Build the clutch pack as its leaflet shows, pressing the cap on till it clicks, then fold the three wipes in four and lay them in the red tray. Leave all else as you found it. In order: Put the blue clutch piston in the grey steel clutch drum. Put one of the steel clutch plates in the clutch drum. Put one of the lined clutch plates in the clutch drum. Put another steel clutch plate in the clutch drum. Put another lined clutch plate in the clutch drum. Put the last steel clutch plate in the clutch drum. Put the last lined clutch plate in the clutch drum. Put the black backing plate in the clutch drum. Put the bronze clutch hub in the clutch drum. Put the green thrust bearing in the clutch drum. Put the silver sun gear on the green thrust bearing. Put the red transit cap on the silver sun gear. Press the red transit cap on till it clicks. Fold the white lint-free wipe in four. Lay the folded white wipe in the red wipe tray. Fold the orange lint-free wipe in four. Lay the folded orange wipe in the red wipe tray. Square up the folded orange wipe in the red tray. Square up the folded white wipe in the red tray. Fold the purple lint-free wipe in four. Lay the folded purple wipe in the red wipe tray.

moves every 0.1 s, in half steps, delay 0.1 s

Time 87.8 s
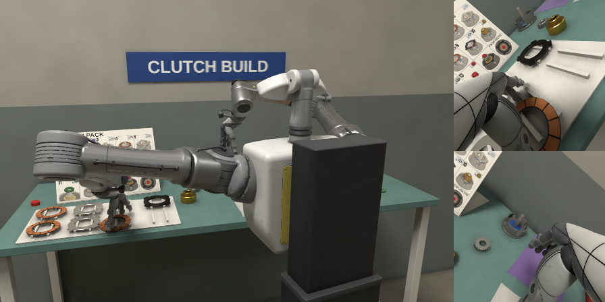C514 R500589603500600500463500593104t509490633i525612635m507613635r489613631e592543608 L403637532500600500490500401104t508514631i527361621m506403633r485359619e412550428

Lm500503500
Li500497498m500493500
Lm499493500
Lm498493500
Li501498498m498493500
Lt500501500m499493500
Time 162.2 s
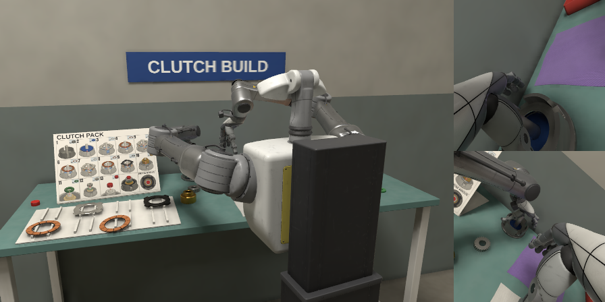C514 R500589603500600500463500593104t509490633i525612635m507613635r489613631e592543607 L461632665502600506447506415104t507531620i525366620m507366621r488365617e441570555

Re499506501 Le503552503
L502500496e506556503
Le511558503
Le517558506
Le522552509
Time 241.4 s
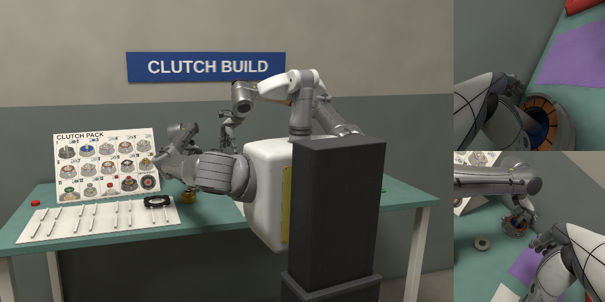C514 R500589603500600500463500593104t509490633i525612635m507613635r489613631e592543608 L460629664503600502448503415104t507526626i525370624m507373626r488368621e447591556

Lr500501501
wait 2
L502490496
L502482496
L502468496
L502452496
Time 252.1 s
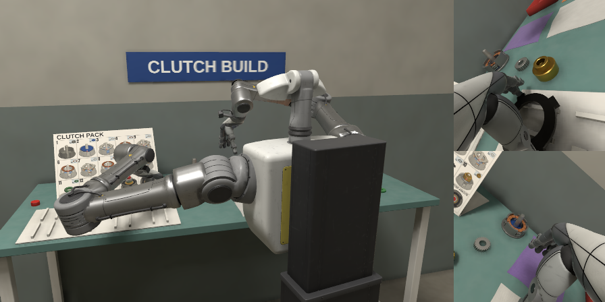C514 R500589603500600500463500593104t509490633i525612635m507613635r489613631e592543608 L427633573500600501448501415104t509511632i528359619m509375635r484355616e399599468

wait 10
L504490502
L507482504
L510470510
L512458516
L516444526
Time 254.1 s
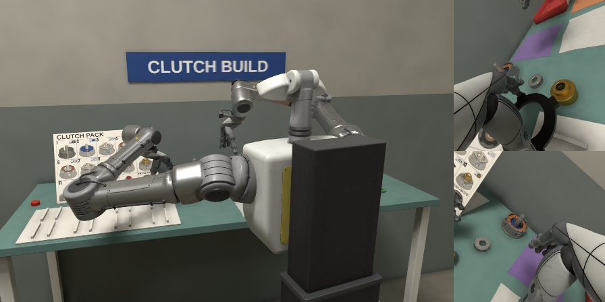C514 R500589603500600500463500593104t509490633i525612635m507613635r489613631e592543608 L435616588501600501448501415104t509511632i528359619m509375635r484355616e400596490

L543478577
L543480580504498499500
L539482582
L535486583
L532488586503500500500
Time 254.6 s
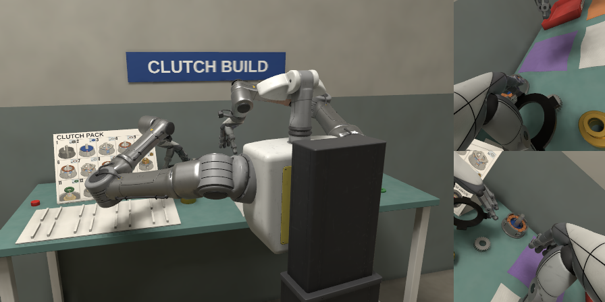C514 R500589603500600500463500593104t509490633i525612635m507613635r489613631e592543608 L445611610503600501448503414104t509511632i528359619m509375635r484355616e408596514

L531490587
L529492588
L525494587
L523494588
L522496590
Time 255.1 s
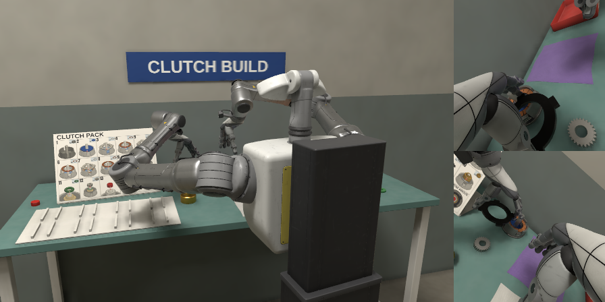C514 R500589603500600500463500593104t509490633i525612635m507613635r489613631e592543608 L452610631504600501448503414104t509511632i528359619m509375635r484355616e418593531

L522496590503498500500
L522498587
L521502585
L519512578504500502500
L514538550
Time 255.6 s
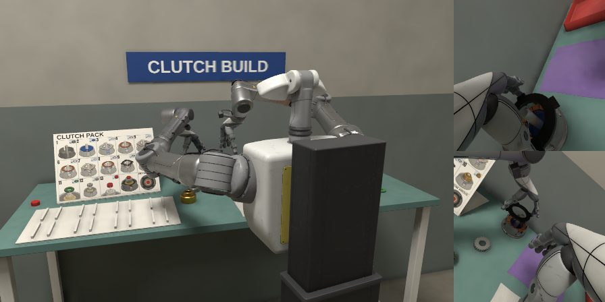C514 R500589603500600500463500593104t509490633i525612635m507613635r489613631e592543607 L458611658504600501448503414104t509511632i528359619m509375635r484355616e441583554

L505560520
L497562503
L499548496
L500526494
L502512496
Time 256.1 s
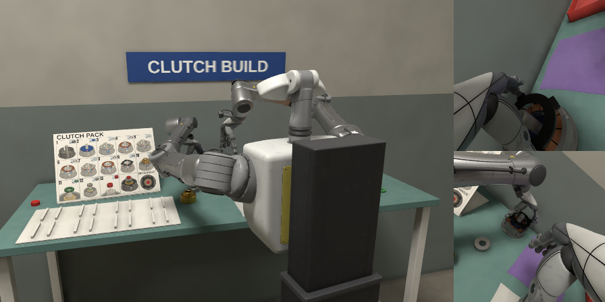C514 R500589603500600500463500593104t509490633i525612635m507613635r489613631e592543607 L459625663504600502448504414104t509511632i528359619m509375635r484355616e444590555

L500504497
L502504496
hold
hold
hold
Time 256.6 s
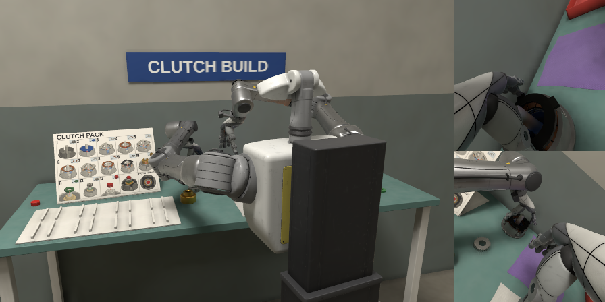C514 R500589603500600500463500593104t509490633i525612635m507613635r489613631e592543608 L459626663504600502449504414104t509511632i528359619m509375635r484355616e444591554

hold
hold
L500496494
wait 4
L500496497500502500500
L500498497
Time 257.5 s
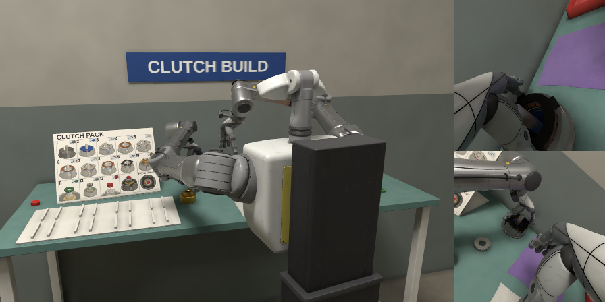C514 R500589603500600500463500593104t509490633i525612635m507613635r489613631e592543608 L459627663504600502448504414104t509511632i528359619m509375635r484355616e444591554

L502498496
L502500496
L502500496
L503502497
L503502497
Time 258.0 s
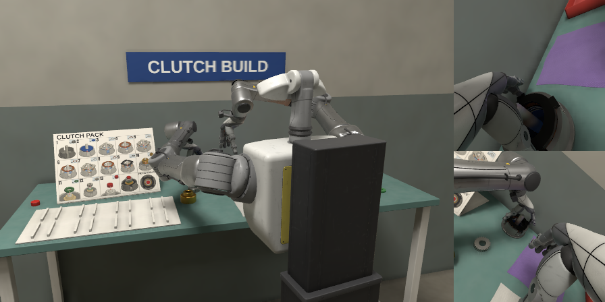C514 R500589603500600500463500593104t509490633i525612635m507613635r489613631e592543608 L459628663504600502448504415104t509511632i528359619m509375635r484355616e444591554

L502502496
L502504496
L502504496
L502502496
hold
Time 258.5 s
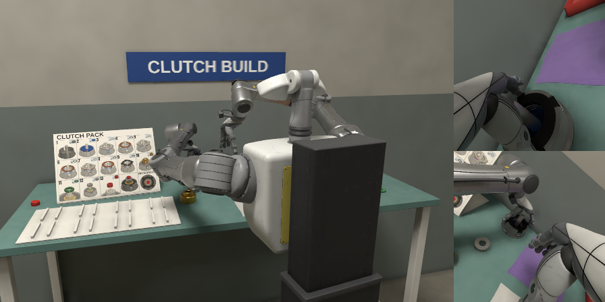C514 R500589603500600500463500593104t509490633i525612635m507613635r489613631e592543608 L459630663504600502448504415104t509511632i528359619m509375635r484355616e444592554

hold
hold
L504498496t501495502i500498499m500506502
Lt500499500i500499500m500500501
L502496496t500501500m500499500r500499499
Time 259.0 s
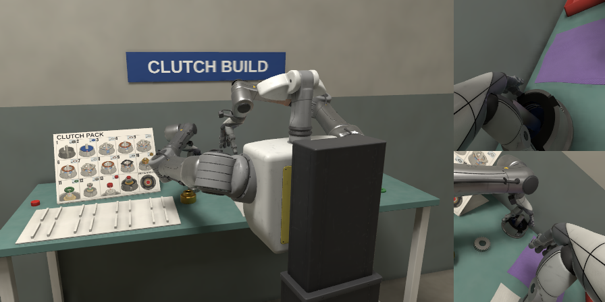C514 R500589603500600500463500593104t509490633i525612635m507613635r489613631e592543608 L459630663504600502448504415104t509511632i528358619m509375635r484355616e444593554

Lm500499499
Lt500502500i500498499r500498498
Lt500503498i500498498m500500498r500499499
Lt499510493i499500499m499497495r501501499
Lt498518488i498502500m498494490r503505500
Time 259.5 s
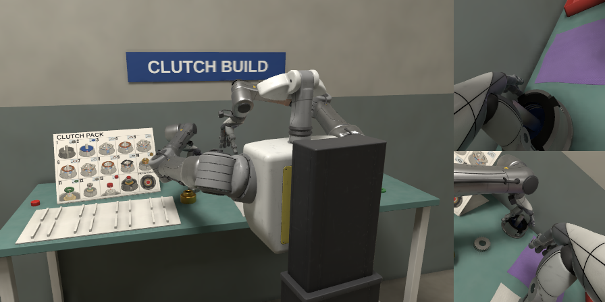C514 R500589603500600500463500593104t509490633i525612635m507613635r489613631e592543608 L459630663504600502448504415104t508514631i528358618m509372633r484353614e444592554

Lt498520487i498501498m498494489r504506499
Lt498516488i498503499m499493490r503505500
Li499504500m499496494r502505501
Li499504502m500499498r501504502
Lt500501499i500503502
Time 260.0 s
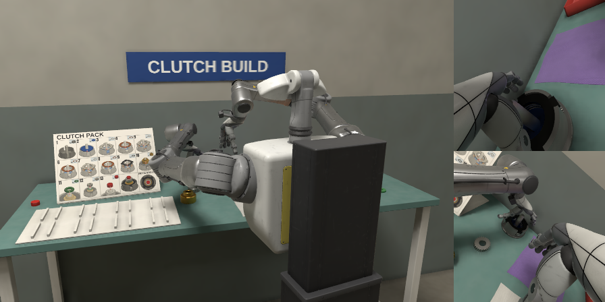C514 R500589603500600500463500593104t509490633i525612635m507613635r489613631e592543608 L459630662504600502448504415104t506537616i525363618m507364620r488362615e444593554

Lt500499500r500502501
Lt500498501
Lt500498501
Lt500498501
Lt500498501
hold
L503494497
L503488497
